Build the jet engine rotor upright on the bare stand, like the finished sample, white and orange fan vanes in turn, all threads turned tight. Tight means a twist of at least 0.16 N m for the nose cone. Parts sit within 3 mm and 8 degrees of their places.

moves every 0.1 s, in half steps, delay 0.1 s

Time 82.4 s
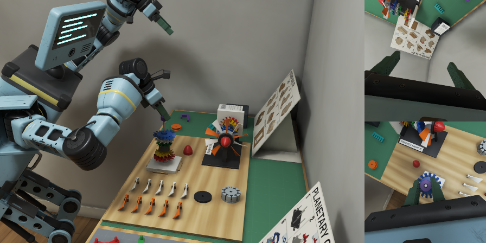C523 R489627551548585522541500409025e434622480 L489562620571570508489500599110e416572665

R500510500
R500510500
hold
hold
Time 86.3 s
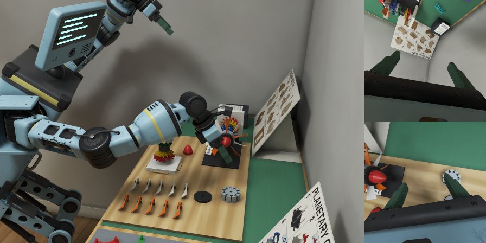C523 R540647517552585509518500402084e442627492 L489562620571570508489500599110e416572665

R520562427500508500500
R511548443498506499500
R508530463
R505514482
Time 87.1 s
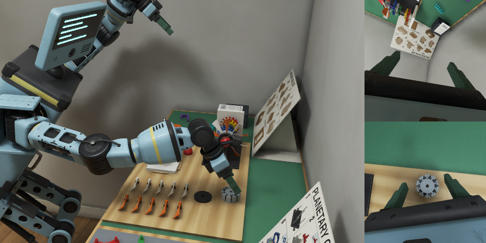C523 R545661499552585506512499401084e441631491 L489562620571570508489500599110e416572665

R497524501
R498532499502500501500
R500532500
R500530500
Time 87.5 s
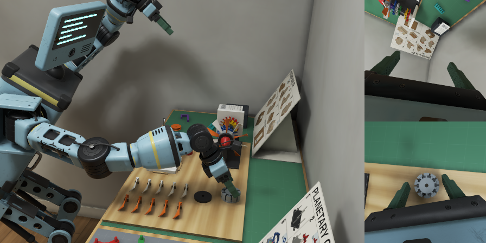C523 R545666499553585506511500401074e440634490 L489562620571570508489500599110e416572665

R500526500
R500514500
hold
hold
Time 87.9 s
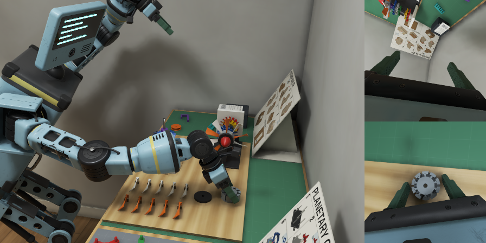C523 R545671499553585506511500401074e440636489 L489562620571570508489500599110e416572665

R500500500500500500460
R500500500500500500460
R500502500500500500460
R500502500500500500490
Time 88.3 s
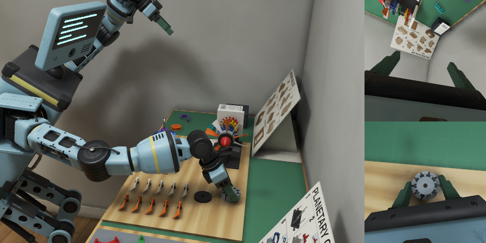C523 R545671499553585506511500401061e440636489 L489562620571570508489500599110e416572665

R500502500500500500490
R500502500500500500490
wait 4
R500486500500498500500
R499468502500496500500
R494438508500492500500
R485416517500488500500
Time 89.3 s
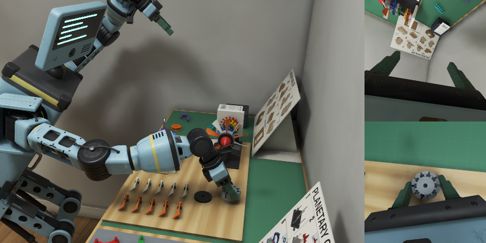C523 R545668499553585507513500401061e440635489 L489562620571570508489500599110e416572665

R474404525500486500500
R465406534500486500500
R458410537500486500500
R454414542500484500500
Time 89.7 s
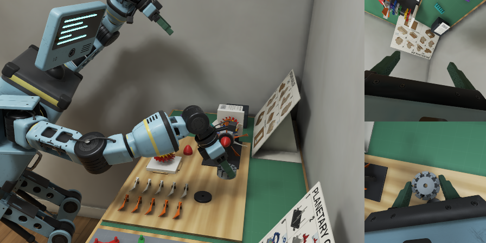C523 R538647506552585512523500403061e438626486 L489562620571570508489500599110e416572665

R446422549500484500500
R440434555500484500500
R435446561500484500500
R429456565500484500500e487486482
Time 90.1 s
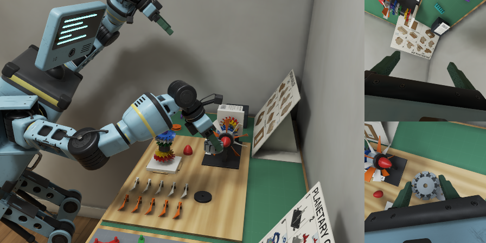C523 R528633515551585517533500406061e436623484 L489562620571570508489500599110e416572665

R425464567502486501500e488490485
R424470569501486503500e488490487
R422476573499484502500e496494495
R423478571500484500500e500494500
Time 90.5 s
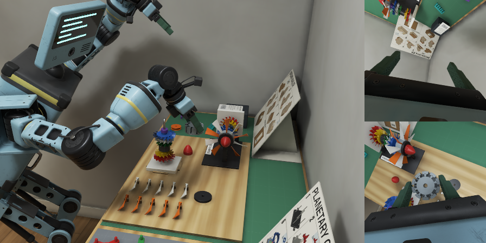C523 R513624529548585523543500410061e434621480 L489562620571570508489500599110e416572665

R423476571502486501500
R424480569501486503500
R435486561502488501500
R449494548500490500500
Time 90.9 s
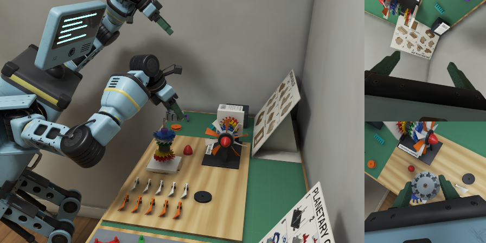C523 R496619544545585527552500415061e434619480 L489562620571570508489500599110e416572665

R470508527
R489520512
R498518504
hold
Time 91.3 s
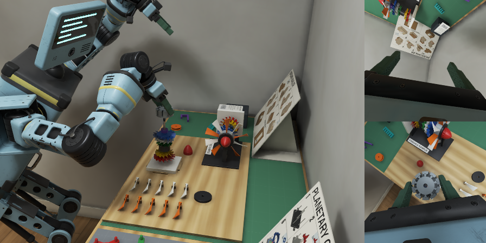C523 R489621551544585529556499417061e434620481 L489562621571570508489500599110e416572665

hold
R500500500500498500500
R499504502
R499506502
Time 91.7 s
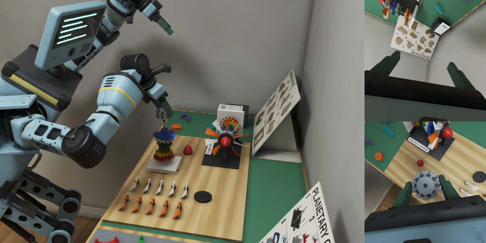C523 R489621551544585530557500418061e434620481 L489562620571570508489500599110e416572665

R499510502
R499510502
R500512500
R500510500
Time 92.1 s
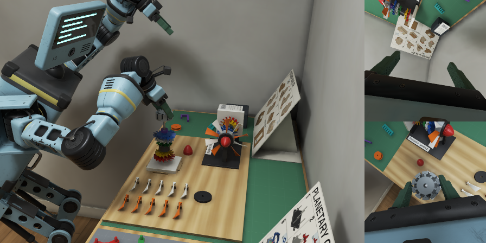C523 R489624551544585530557500418061e434621480 L489562620571570508489500599110e416572665

R500510500
R500512500
R500512500
R498512499
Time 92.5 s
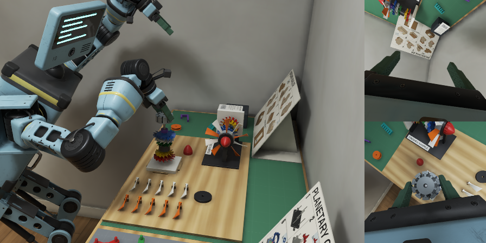C523 R489626551544585530557500418061e433623480 L489562620571570508489500599110e416572665

R498510499
R500508500
hold
hold
R500514500
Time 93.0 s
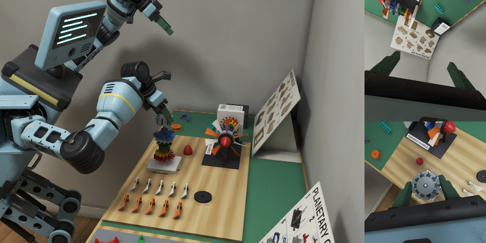C523 R489628551544585530557500418061e433624479 L489562620571570508489500599110e416572665

R500530500
R500532500
R500524500500500500515
R500514500
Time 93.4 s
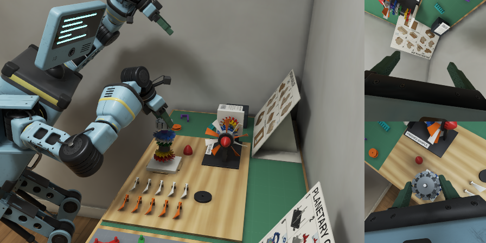C523 R489632551544585530557500418061e432626478 L489562620571570508489500599110e416572665

hold
hold
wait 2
R490494493500498500500
R479484485499494502500
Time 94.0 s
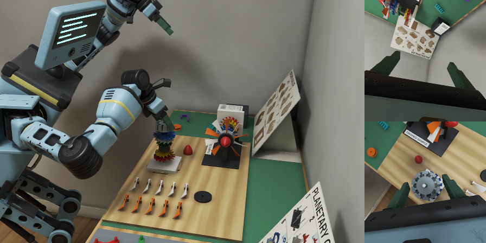C523 R488634551544585530557500418076e431627477 L489562620571570508489500599110e416572665

R462474474498486504500
R453470465498482504462
R468486452495480504500
R492508442495478504500e464500466
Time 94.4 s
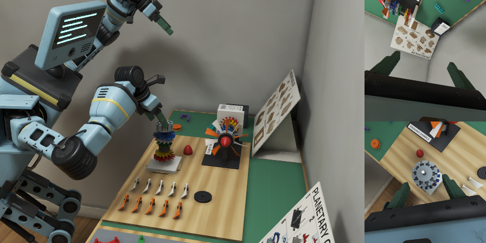C523 R481629546540586533564500423069e428625473 L489562621571570508489500599110e416572665

R515532431495478504500
R527544422495476504500
R531550417495474506500
R534550416494476504500
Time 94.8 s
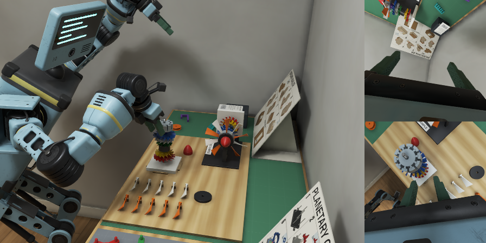C523 R484636530530588536577500437038e419628465 L489562620571570508489500599110e416572665

R533550418494476504500
R534550416494474504500
R533550418494474504500
R532552415493474501500
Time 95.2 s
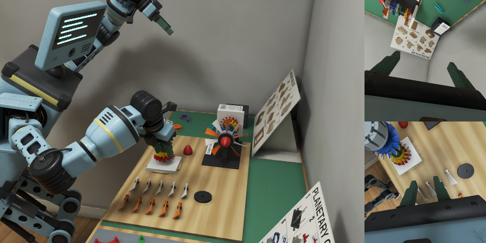C523 R491646511520591537588501452038e417631464 L489562620571570508489500599110e416572665

R532552415493474501500
R533552418493476501500
R533548423493476501500
R530542428493478501500
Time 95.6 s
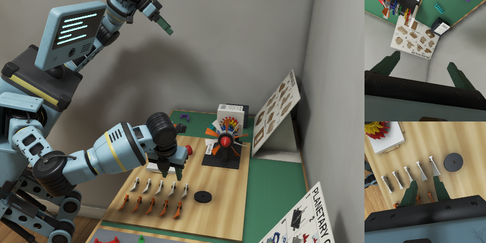C523 R497656496512592536594500467038e419633465 L489562620571570508489500599110e416572665

R524532445493484501500
R513520466496490500500
R506508485
R503502495498498499500
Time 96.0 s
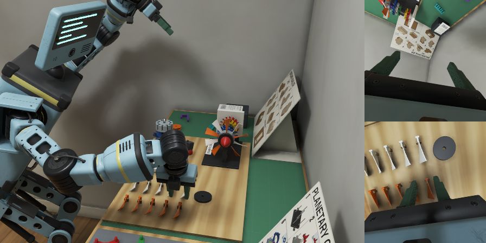C523 R501664483507594534598500480038e424633469 L489562620571570508489500599110e416572665

hold
hold
R501504507500500500481
R503512513
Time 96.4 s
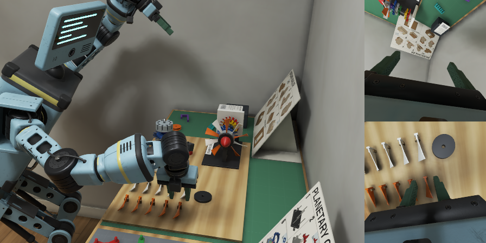C523 R501664483507594534598500480038e424633470 L489562620571570508489500599110e416572665

R503520517
R503524517
R502522510
R502518505
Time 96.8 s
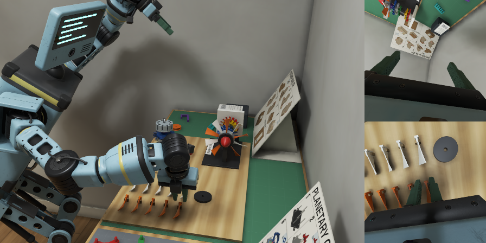C523 R502667486507594534598500480019e424635470 L489562620571570508489500599110e416572665

R499510502
hold
R500500500
R500500500498500499481
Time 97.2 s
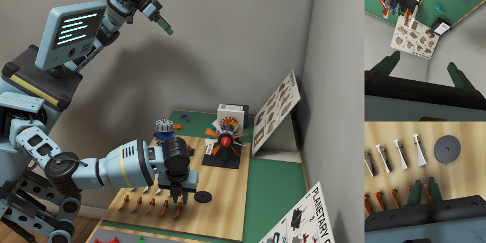C523 R502670487507594534598500480019e423636469 L489562620571570508489500599110e416572665

hold
R500500500
hold
hold
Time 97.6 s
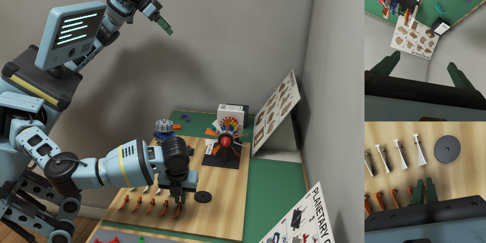C523 R502670487507594533598500480008e423636469 L489562620571570508489500599110e416572665

hold
R500484500
R500464504
R493442526
R486428549e504472500
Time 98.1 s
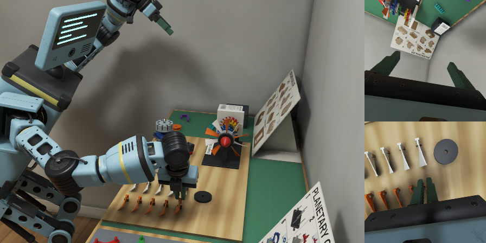C523 R502665488507594533598500480008e424634470 L489562620571570508489500599110e416572665

R481426569
R476432582
R477436589502500501500
R477436589
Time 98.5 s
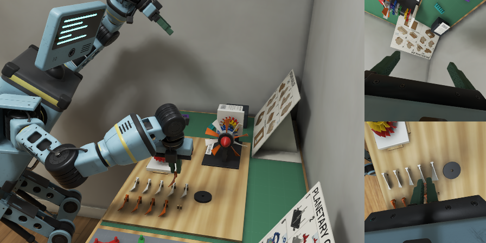C523 R498650503507594533598499480008e425630470 L489562620571570508489500599110e416572665

R476438591
R476436591e520464522
R474436590e521456524
R475436588e519450525
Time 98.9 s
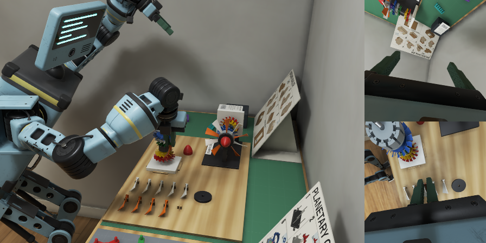C523 R492634525507594533598499480008e430622476 L489562620571570508489500599110e416572665

R477438589e522454532
R477440585e525454540
R481456571e516460531
R485478551e511472522
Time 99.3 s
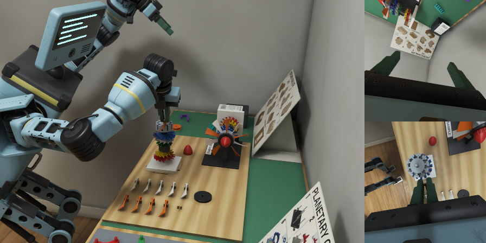C523 R488623541507594533598500480008e434615481 L489562621571570508489500599110e416572665

R493504528
R497522510
R500520500
R500508500
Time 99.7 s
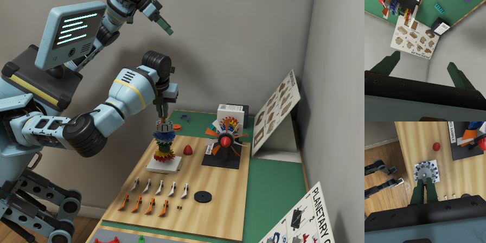C523 R486624546507594533598500480008e435612483 L489562620571570508489500599110e416572665

hold
hold
hold
R500504500
R500508500
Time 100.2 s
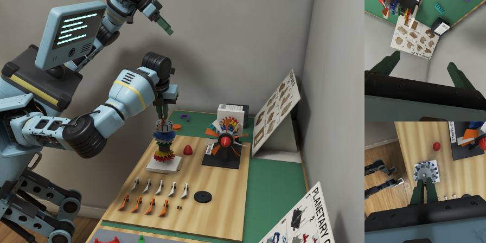C523 R486625546507594534598499480008e435613483 L489562620571570508489500599110e416572665

R500510500499498497500
R498510499
R498510499
R501510498
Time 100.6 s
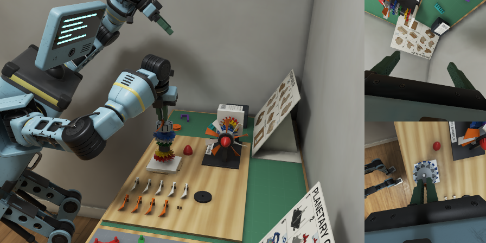C523 R486627546508594533598498481008e434614482 L489562620571570508489500599110e416572665

R501510498500502500500
R500510500500504500500
R497508501500516500500
R496506503500528500500
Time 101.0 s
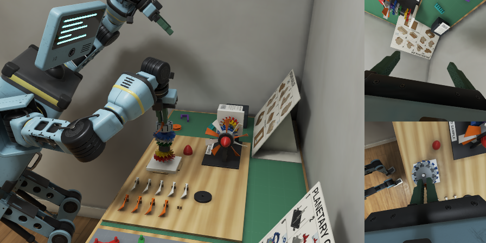C523 R486629546509594533598498478008e434615481 L489562620571570508489500599110e416572665

R496504503500534500500
R495504502500536500500
R495504502500538500500
R496502503500538500500
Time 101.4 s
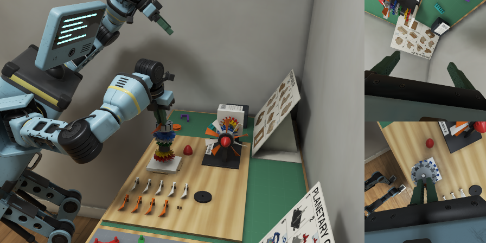C523 R485630547517594529589498454008e432615479 L489562620571570508489500599110e416572665

R495500504500538500500
R496500503500538500500
R496500503500532500500
R496500503500526500510e497486501
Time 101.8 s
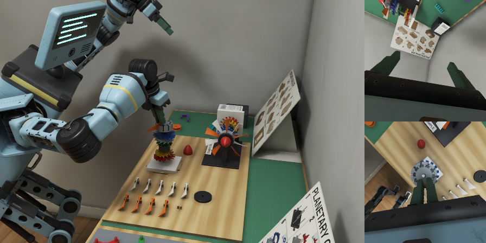C523 R484630547525594523572498431008e432614479 L489562621571570508489500599110e416572665

R499500502500516500509
R500498500
hold
R500500500
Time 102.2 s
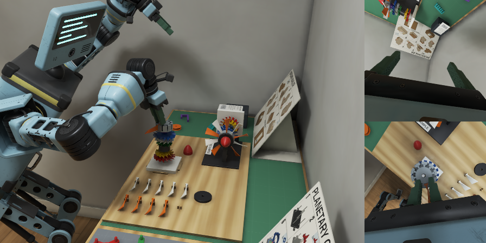C523 R484630548527594521566498424017e431613479 L489562620571570508489500599110e416572665

hold
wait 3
R500484500500496500500
R500468500500492500500
R505460491500488500500
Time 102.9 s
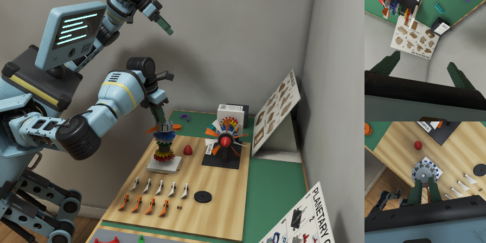C523 R484627547527594522568498426017e431611479 L489562620571570508489500599110e416572665

R513468480501482503521
R528494454501478503500
R541522433500476500500
R549542417501476498500
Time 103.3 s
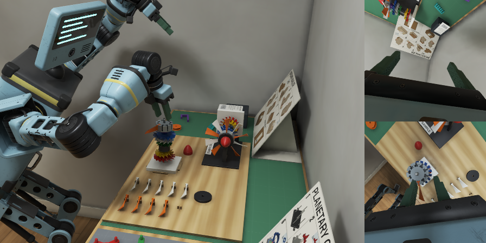C523 R488624541522594525577499436038e431611479 L489562621571570508489500599110e416572665

R550550416500474500500
R546562423500472500500
R543572430500470500500
R537584436500470500500
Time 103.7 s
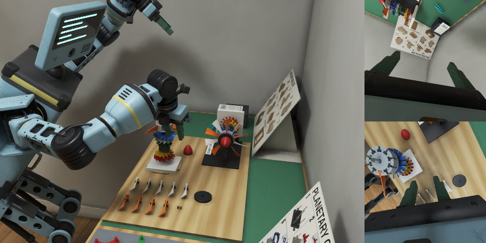C523 R499638522516594530589500455038e429619474 L489562620571570508489500599110e416572665

R533592445500470500500
R526596453500472500500
R522592462500476500500e502526501
R516570472498482499500
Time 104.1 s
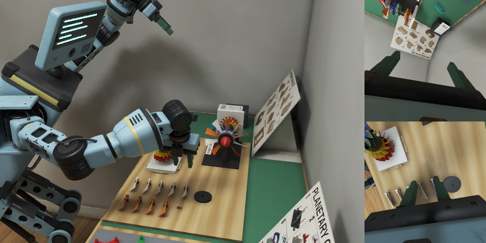C523 R505658511508594533597501474038e429627474 L489562620571570508489500599110e416572665

R511544483498488499500
R505520491500494500500
hold
R500500500
